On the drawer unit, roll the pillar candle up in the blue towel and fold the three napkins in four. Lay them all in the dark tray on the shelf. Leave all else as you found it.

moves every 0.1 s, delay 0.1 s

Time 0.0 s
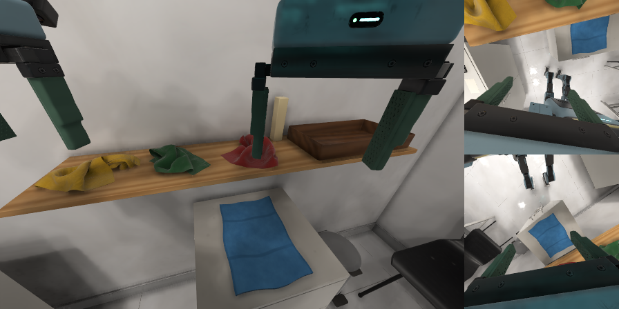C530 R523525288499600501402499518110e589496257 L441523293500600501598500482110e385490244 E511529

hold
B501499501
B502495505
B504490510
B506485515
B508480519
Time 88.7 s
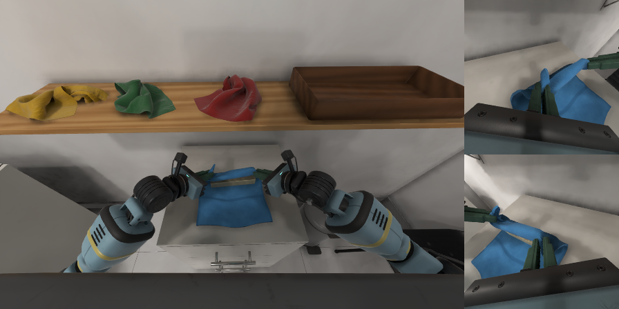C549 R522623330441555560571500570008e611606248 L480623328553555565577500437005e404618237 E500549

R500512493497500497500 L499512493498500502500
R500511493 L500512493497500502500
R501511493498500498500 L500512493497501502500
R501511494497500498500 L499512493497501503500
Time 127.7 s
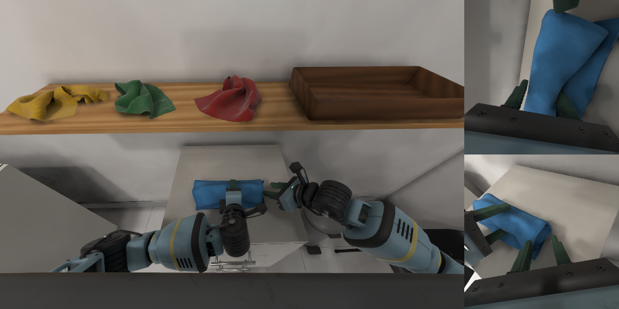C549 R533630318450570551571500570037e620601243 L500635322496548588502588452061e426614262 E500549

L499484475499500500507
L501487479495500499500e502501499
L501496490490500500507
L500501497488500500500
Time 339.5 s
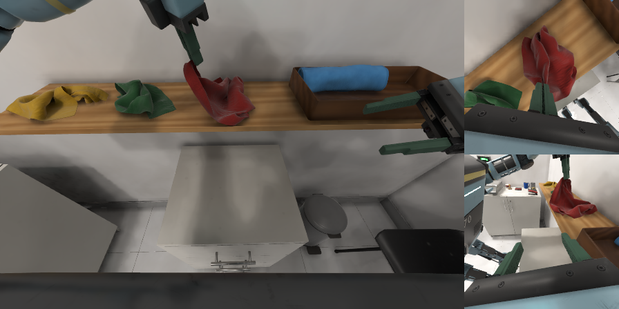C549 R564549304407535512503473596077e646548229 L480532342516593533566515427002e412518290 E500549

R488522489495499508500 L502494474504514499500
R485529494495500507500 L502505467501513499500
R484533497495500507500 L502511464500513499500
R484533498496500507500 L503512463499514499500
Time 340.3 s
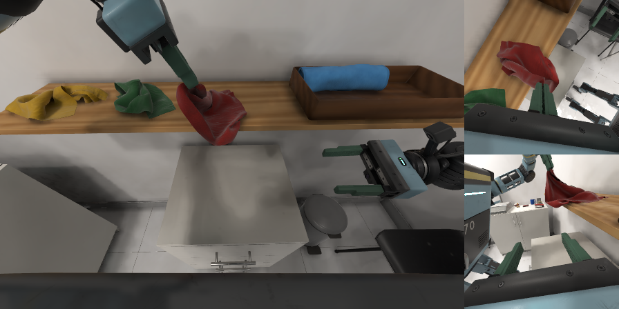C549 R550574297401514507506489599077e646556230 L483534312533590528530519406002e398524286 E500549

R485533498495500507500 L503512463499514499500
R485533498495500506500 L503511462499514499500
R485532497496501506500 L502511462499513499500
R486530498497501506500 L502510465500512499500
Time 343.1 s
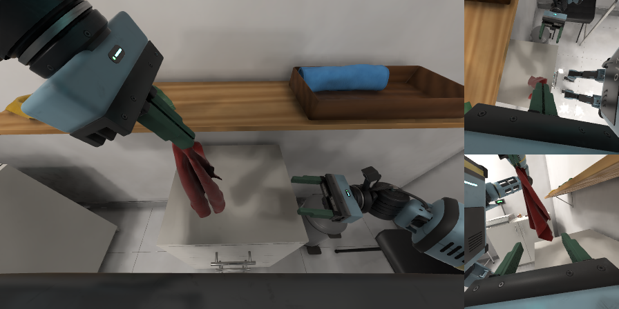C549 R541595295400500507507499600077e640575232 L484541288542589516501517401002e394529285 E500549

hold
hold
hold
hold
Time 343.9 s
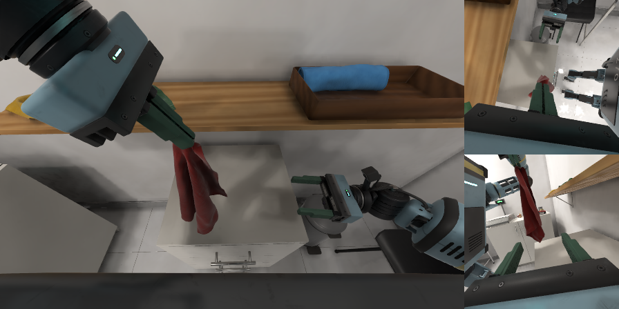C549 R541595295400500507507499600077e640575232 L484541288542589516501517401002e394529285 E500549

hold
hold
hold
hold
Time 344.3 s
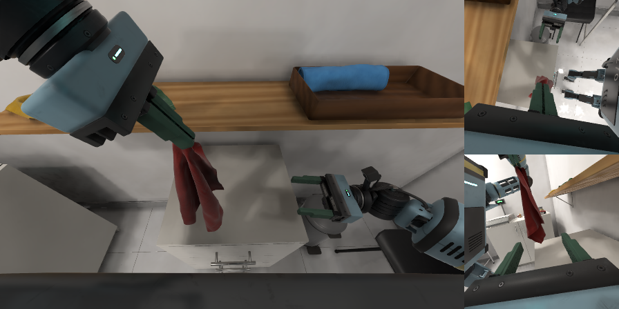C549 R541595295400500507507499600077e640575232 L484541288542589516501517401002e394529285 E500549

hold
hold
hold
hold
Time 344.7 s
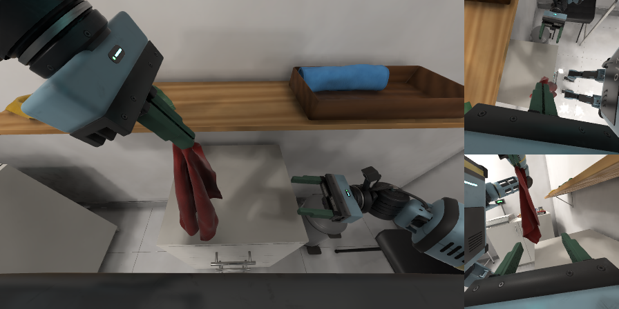C549 R541595295400500507507499600077e640575232 L484541288542589516501517401002e394529285 E500549

hold
hold
hold
hold
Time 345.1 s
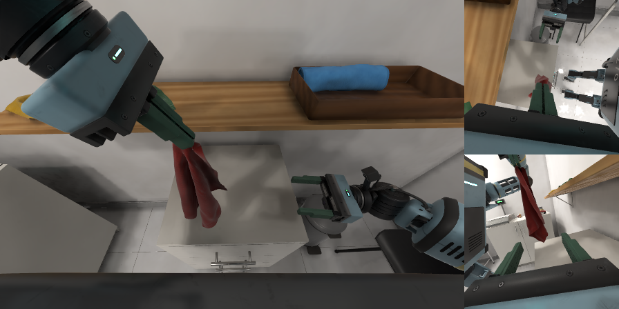C549 R541595295400500507507499600077e640575232 L484541288542589516501517401002e394529285 E500549

hold
hold
hold
hold
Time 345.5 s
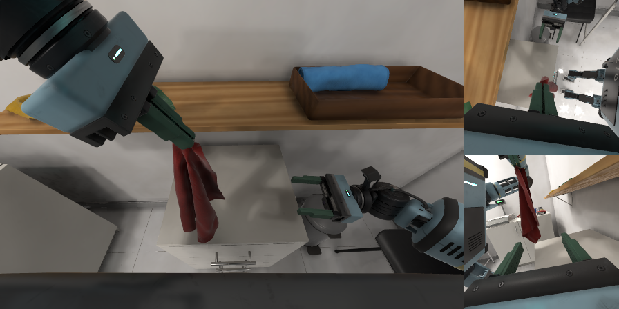C549 R541595295400500507507499600077e640575232 L484541288542589516501517401002e394529285 E500549

hold
hold
hold
hold
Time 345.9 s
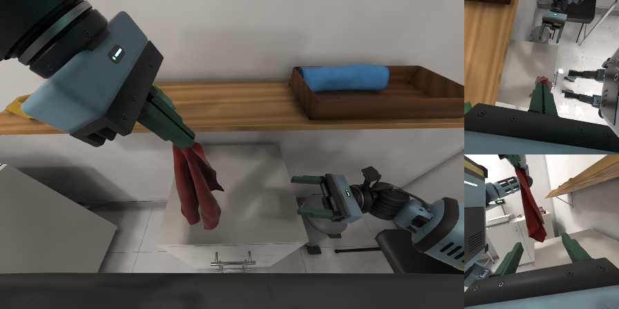C549 R541595295400500507507499600077e640575232 L484541288542589516501517401002e394529285 E500549

hold
hold
hold
hold
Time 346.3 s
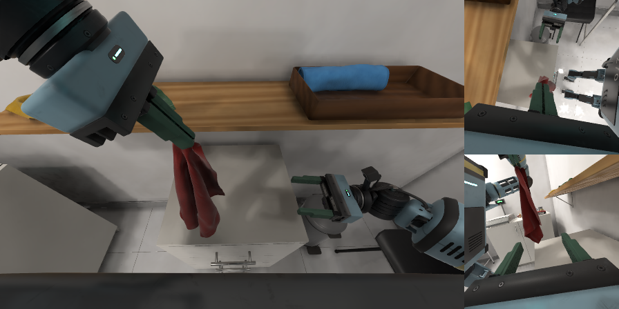C549 R541595295400500507507499600077e640575232 L484541288542589516501517401002e394529285 E500549

hold
hold
hold
hold
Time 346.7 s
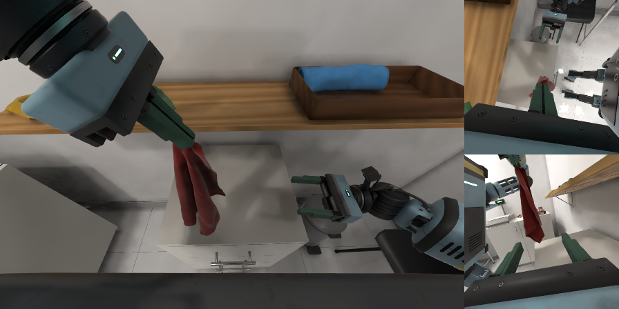C549 R541595295400500507507499600077e640575232 L484541288542589516501517401002e394529285 E500549

hold
hold
hold
hold
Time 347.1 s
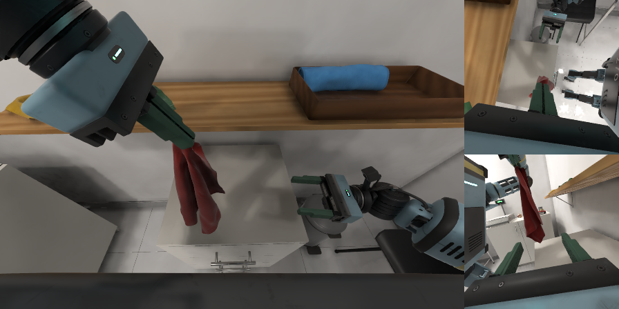C549 R541595295400500507507499600077e640575232 L484541288542589516501517401002e394529285 E500549

hold
hold
hold
hold
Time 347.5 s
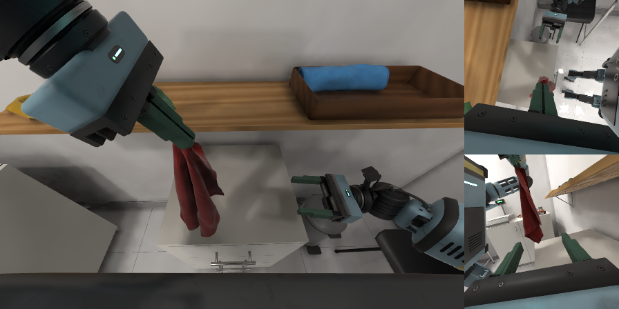C549 R541595295400500507507499600077e640575232 L484541288542589516501517401002e394529285 E500549

hold
hold
hold
hold
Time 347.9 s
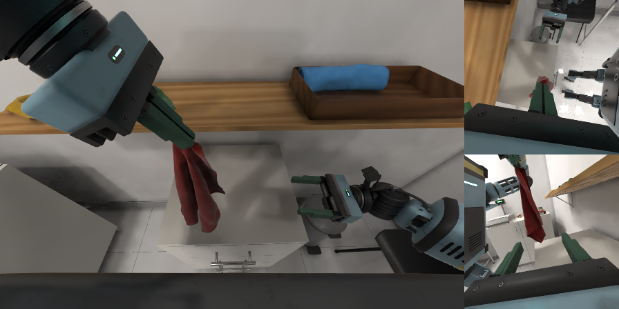C549 R541595295400500507507499600077e640575232 L484541288542589516501517401002e394529285 E500549

hold
hold
hold
hold
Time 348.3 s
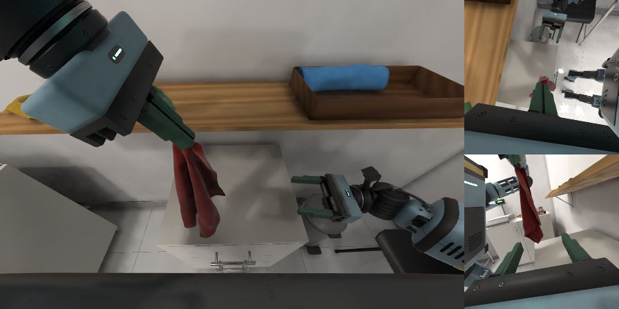C549 R541595295400500507507499600077e640575232 L484541288542589516501517401002e394529285 E500549

hold
hold
hold
hold
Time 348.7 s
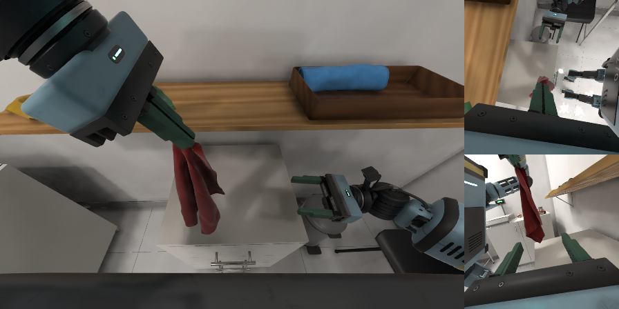C549 R541595295400500507507499600077e640575232 L484541288542589516501517401002e394529285 E500549

hold
hold
hold
hold
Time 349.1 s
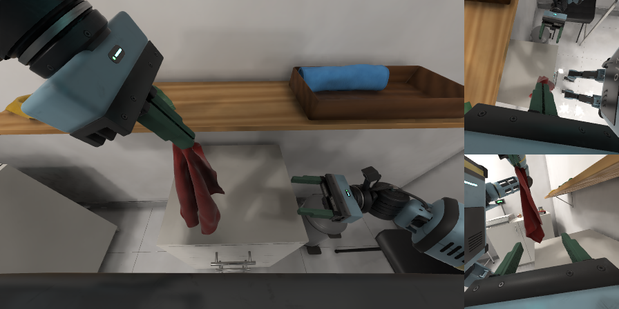C549 R541595295400500507507499600077e640575232 L484541288542589516501517401002e394529285 E500549

hold
hold
hold
hold
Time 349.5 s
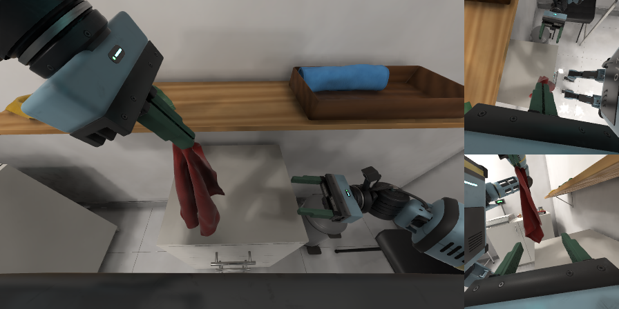C549 R541595295400500507507499600077e640575232 L484541288542589516501517401002e394529285 E500549

hold
hold
hold
hold
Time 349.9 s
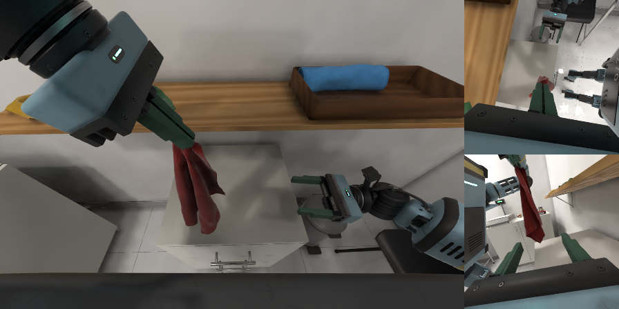C549 R541595295400500507507499600077e640575232 L484541288542589516501517401002e394529285 E500549

hold
hold
hold
hold
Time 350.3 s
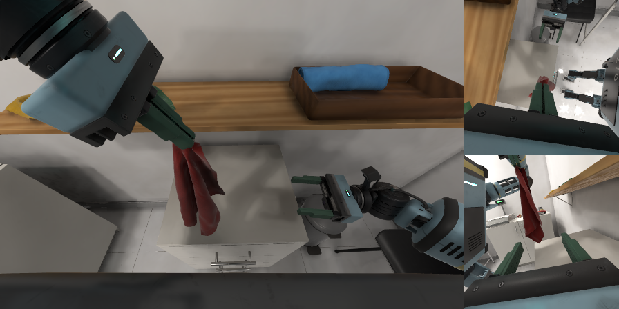C549 R541595295400500507507499600077e640575232 L484541288542589516501517401002e394529285 E500549

hold
hold
hold
hold
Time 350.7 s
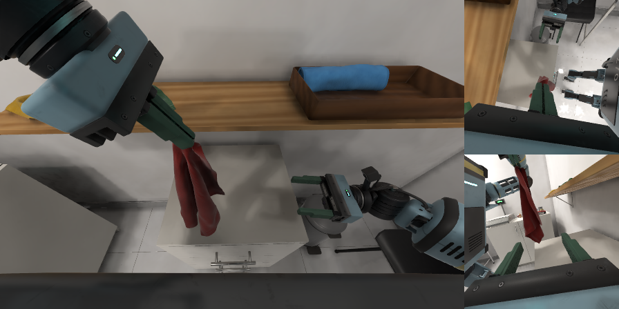C549 R541595295400500507507499600077e640575232 L484541288542589516501517401002e394529285 E500549

hold
hold
hold
hold
R497500500500500501493
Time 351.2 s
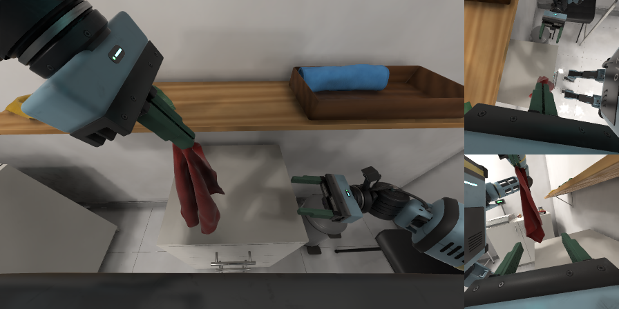C549 R541595295400500507507499600077e640575232 L484541288542589516501517401002e394529285 E500549

R484501501500500504500e493512507
R470503502500499507492
R464503502500499508493
R463504502500499508492
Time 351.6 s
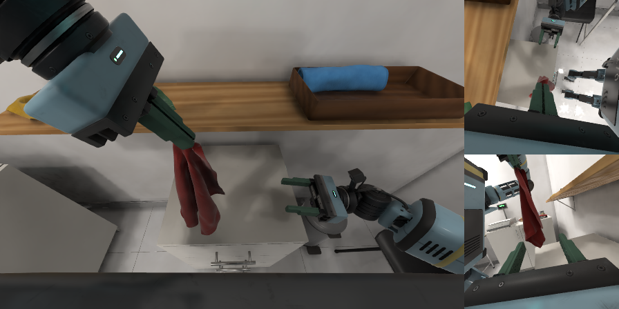C549 R530596296401491506506500600063e635585237 L484542288542589516501517401002e394530285 E500549

R463503501501498508493
R463503502501499508492
R464504502500499508493
R464504502500499508492
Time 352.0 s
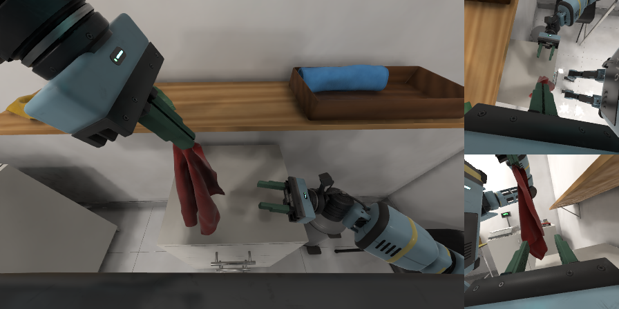C549 R516598297402481504504500600049e626596241 L484542288542589516501517401002e394530285 E500549

R464503502501499508493e468525512
R466503502501499508500e469522511
R479502501500499505500e480514507
hold
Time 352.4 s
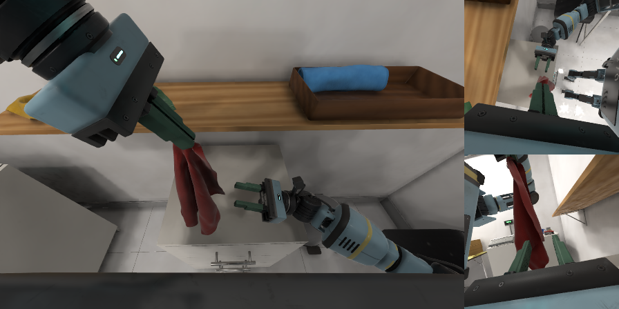C549 R501599297405469502502500600042e612607245 L484542288542589516501517401002e394529285 E500549

hold
hold
hold
hold
R500500500
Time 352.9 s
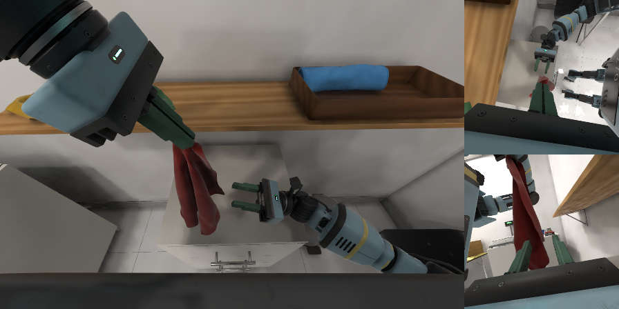C549 R500599297405469502502500600042e610608246 L484541288542589516501517402002e394529285 E500549

hold
hold
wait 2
R489497501500500500497
R479494502500500500496
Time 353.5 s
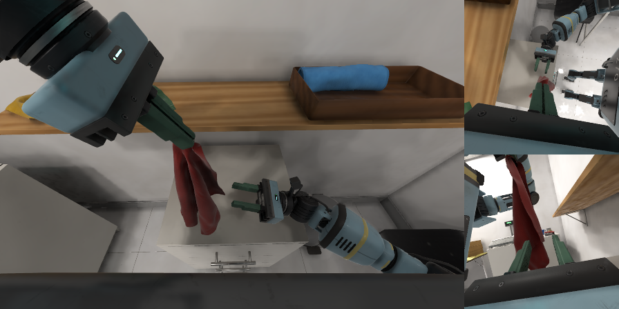C549 R499599297405469502502500600039e609608247 L484541288542589516501517401002e394529285 E500549

R474493502
R476494501
R485496501
R495499500
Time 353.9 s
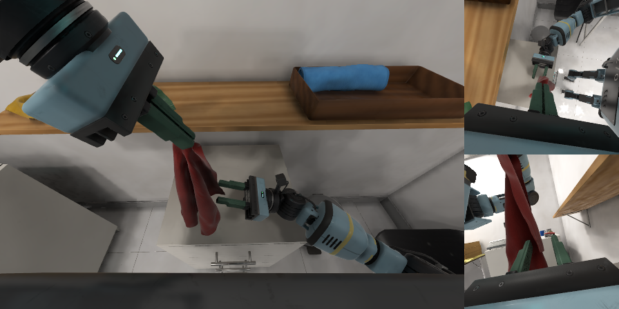C549 R489596298405469502502500600038e603610251 L484541288542589516501517401002e394529285 E500549

hold
R501500500500500500462
hold
R500500500
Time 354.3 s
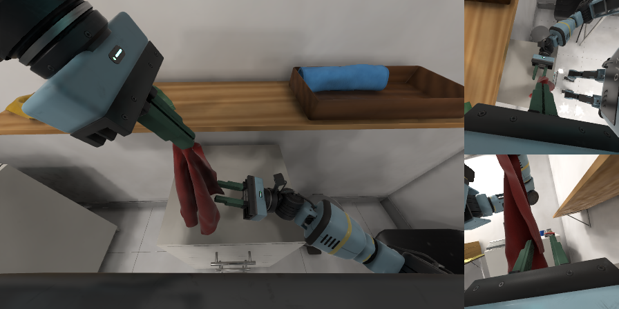C549 R489596298405469502502500600018e603610251 L484541288542589516501517401002e394529285 E500549

hold
hold
hold
hold
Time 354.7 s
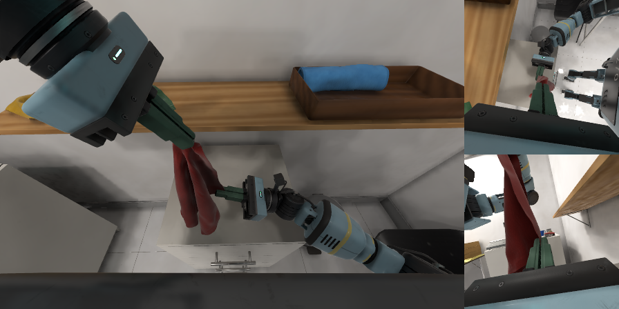C549 R489596298405469502502500600001e603610251 L484541288542589516501517401002e394529285 E500549

hold
hold
hold
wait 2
R510496499500499493500 L498505501499500500500
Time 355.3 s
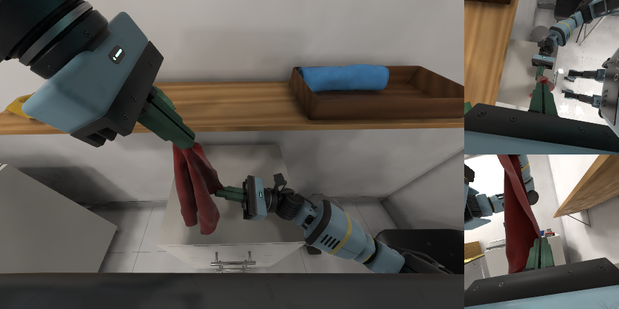C549 R489596298405469502502500600001e603610251 L484541288542589516501517401002e394529285 E500549

R520493498500499486500 L495511502498500499500
R525491498500499483500 L494513502498500499500e489510495
R524492497500499483500 L494513502498501499500e488509494
R524491497500499483500 L494512502498501499500e489511495
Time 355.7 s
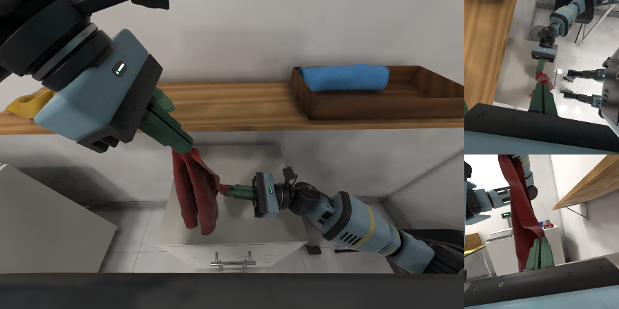C549 R496593297401485501501500600001e615599255 L483545289543589514501515401002e391532284 E500549

R525491497500499483500 L494512502497500498500
R526492497500498483500 L495513503
R526492497500498483500 L495513503498500499500
R526492498500499483500 L494512502497500499500
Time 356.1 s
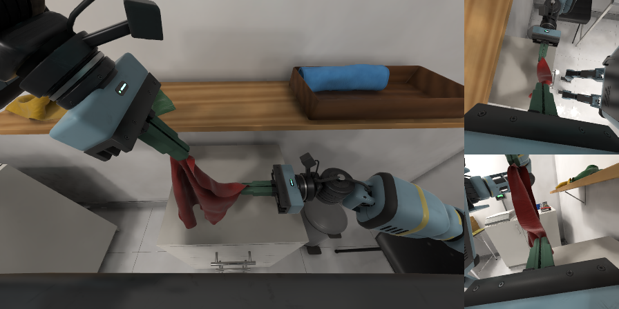C549 R507589296400510500500499600001e629577259 L480550290545588511501512401002e387537282 E500549

R525491498500499483500e515452498 L494513502497500498500
R519490497500499483500e509458500 L495516502
R513489497500500483500e505466501 L496519502499500499500
R510489498500500484500e502470503 L496520503499501498500
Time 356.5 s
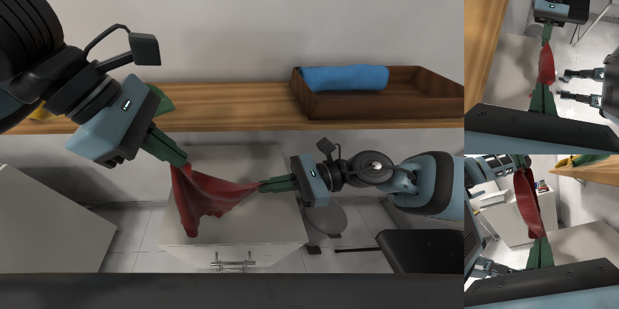C549 R518585295406534499498499600001e635557258 L478557291547588508501508400002e383543279 E500549

R510488498501500484500 L496520503499501498500
R510488498501500484500 L496520502499500498500
R511488498501500484500 L496521502498500498500
R511488498501500484500 L496521503498500498500
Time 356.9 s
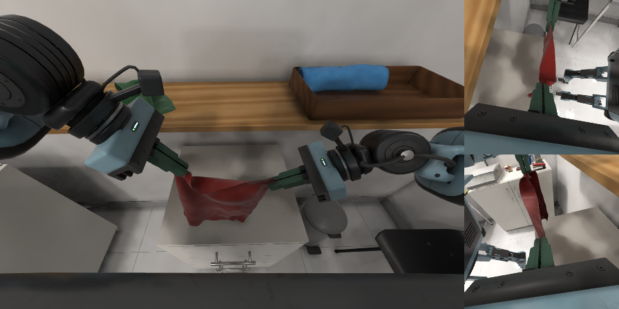C549 R523580295418558500499498600001e636543259 L476567292550586506501506400002e379551275 E500549

R511487498501500484500 L496521503
R512487498501500484500 L496520502499500498500
R511488498501501485500 L496519502
R507492498501500491500 L497512501499500499500
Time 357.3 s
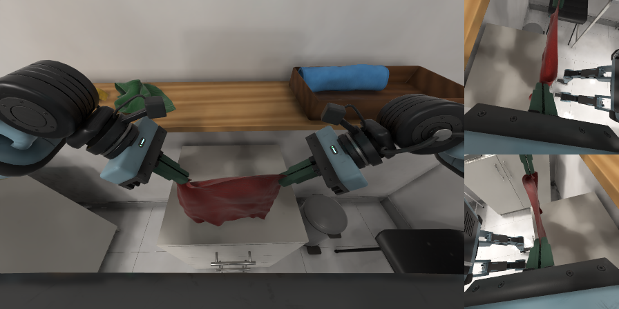C549 R527575294432573501499497600001e634537261 L474575293552585504501504400002e376555271 E500549

R502497499500500497500
L500500500
R501500501500500500500
hold
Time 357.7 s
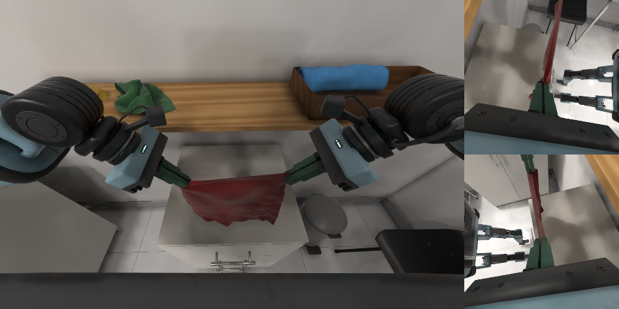C549 R529572293438579502499497600001e633534262 L474578293553585503501503400002e375557270 E500549

R500500500
Re500504500
Re500513502
Re499520504
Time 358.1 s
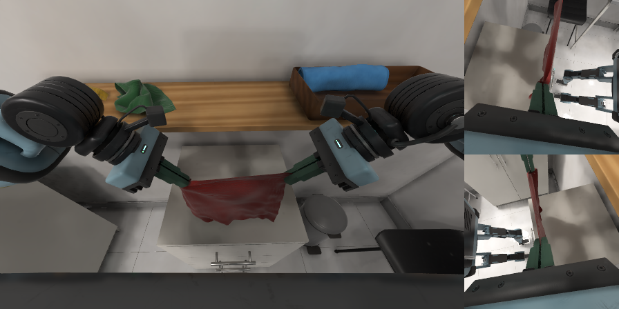C549 R529572293439579502499496600001e633534262 L474578293553585503501503400002e375557270 E500549

Re499523504
R500500500e497522505
Re498522504
Re497523504
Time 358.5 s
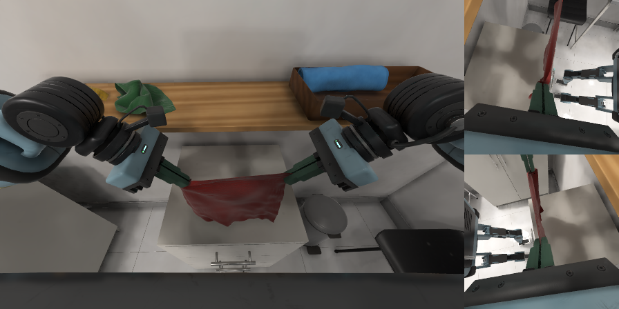C549 R529573293438579502499497600001e633543264 L474578293553585503501504400002e375557270 E500549

Re496523504
Re494523505
Re493524505
Re492525505
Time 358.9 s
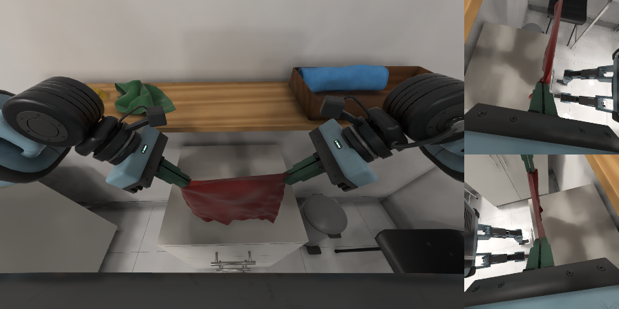C549 R528573293438579502499497600001e631553266 L474578293553585503501503400002e375557270 E500549

R501499500500499500500e491526505
R501500500e488527506
Re487528506
R500500500e484528506
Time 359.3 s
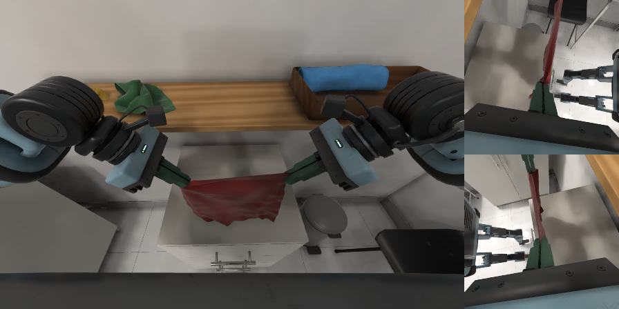C549 R529573293438579501498497600001e625568269 L474578293553585503501503400002e375557270 E500549

Re482529506
Re480529506
Re484522504
hold
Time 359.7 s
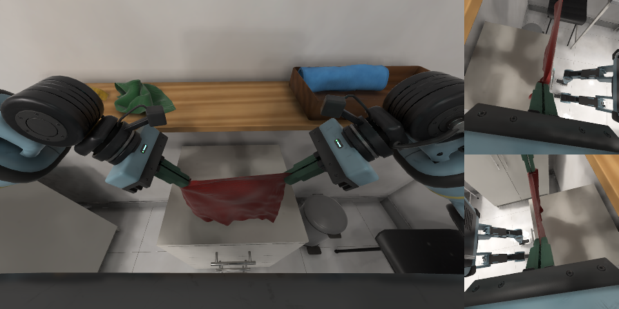C549 R529573293438579501498497600001e619577271 L474578293553585503501503400002e375557270 E500549

hold
hold
hold
hold
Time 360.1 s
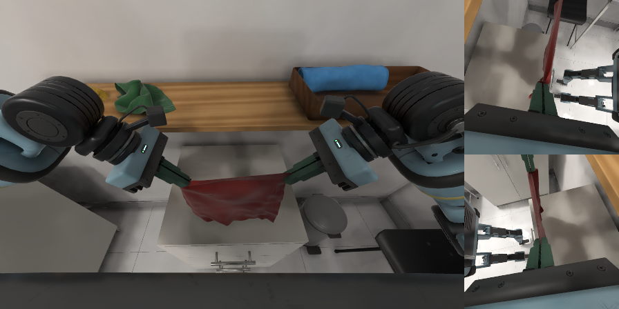C549 R529573293438579501498497600001e617580272 L474578293553585503501503400002e375557270 E500549

R493506497501500500500 L492506497
R485512493 L484512493501500500500
R481514491502500500500 L480514491
R483514492503500500500 L482514493502500500500
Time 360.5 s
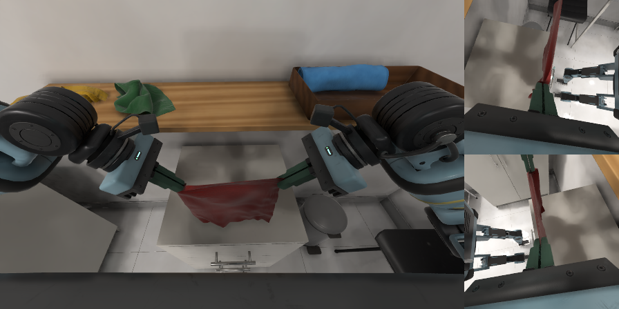C549 R524576292438579502498496600001e615581272 L470581291553584504501504400002e372558266 E500549

R493515501505500500500 L492514501505500501500
R504516510507500500500 L503515509508500501500
R509516515509500500500 L508515514509500501500
R509515516510500500500 L508516514509500500500
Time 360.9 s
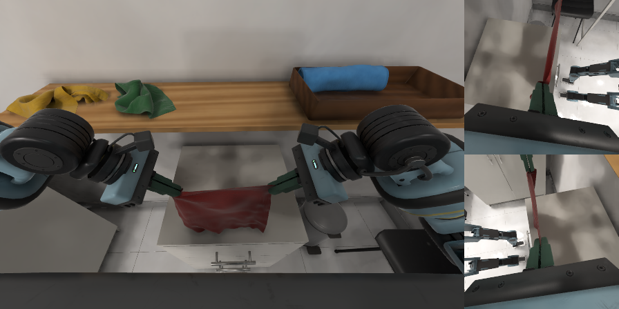C549 R523583293438578509498488599001e614585270 L468587292553584511501513401002e369560260 E500549

R508515516510500500500 L508515514509500500500
R508515516509500500500 L508515514509499500500
R507514516509500501500 L506514514509499500500e503506502
R506513516508500501500 L505514514508500500500
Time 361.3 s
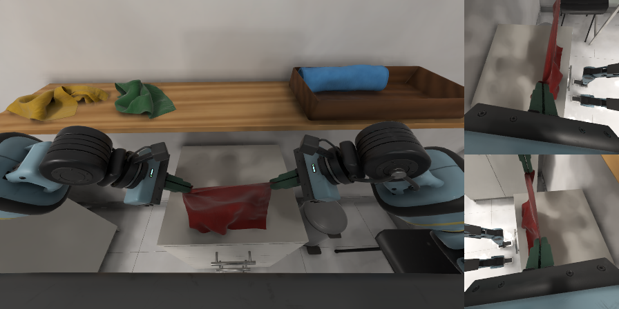C549 R526589300438576519498474597001e619588263 L471594298553582522501526403002e371564262 E500549

R505513516507500500500 L503513514507500500500
R504513516507500500500 L503513514507500500500
R504513515507501500500 L503513515508500500500
R504513516508501500500 L504514515507499501500
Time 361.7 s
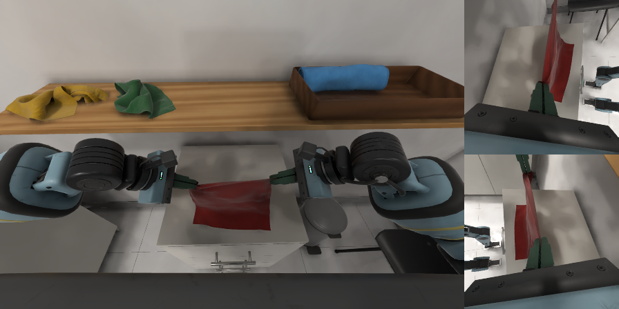C549 R528596307438573528499463593002e621591257 L473600305553578532501537407002e372568262 E500549

R502515519508500500500 L502516518507499501500
R501518522507500500500 L500518521507500500500
R500519523507500500500 L500519522507500500500
R500520523507500500500 L500520522508500500500
